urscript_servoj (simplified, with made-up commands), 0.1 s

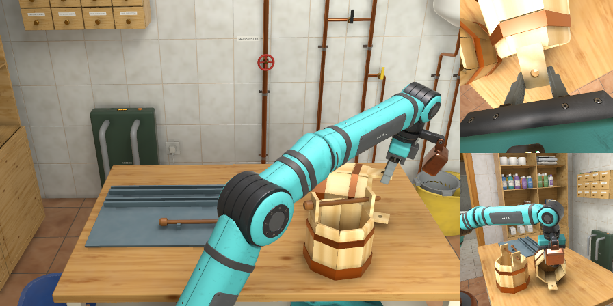R joints 46 31 56 11 99 64, 694 -599 161, 6 21 -98, 95 -32 -1, 39. Camera -487 -275 829, 89 8 -46, 8 -100 -2
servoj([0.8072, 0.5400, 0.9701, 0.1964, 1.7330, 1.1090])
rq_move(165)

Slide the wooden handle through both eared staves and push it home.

servoj([0.8387, 0.5654, 0.9607, 0.2697, 1.7557, 1.0856])
rq_move(188)
